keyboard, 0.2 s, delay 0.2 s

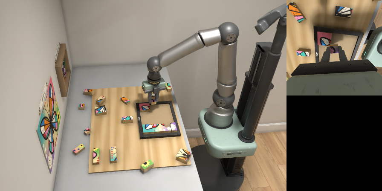R 60 978 1165, -1 100 1, 95 0 31, 26. Base. Camera 1066, 0 63 78, 100 -1 0

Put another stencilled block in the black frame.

> d32 f4 s35 e4 x6
